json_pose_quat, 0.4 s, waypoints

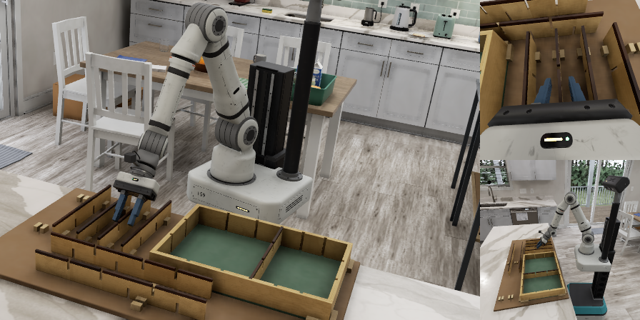R 564 -33 60, 67 13 -73, 20 -98 0, 34. Base. Camera 1666 880 835, -82 -44 -38, -50 86 11
{"arm": {"position": [0.564, -0.033, 0.060], "rotation": [0.036, -0.926, -0.093, -0.364], "gripper": 0.034}, "base": [0.000, 0.000, 0.000]}

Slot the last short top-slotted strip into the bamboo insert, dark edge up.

{"arm": {"position": [0.565, -0.033, 0.060], "gripper": 0.000}}
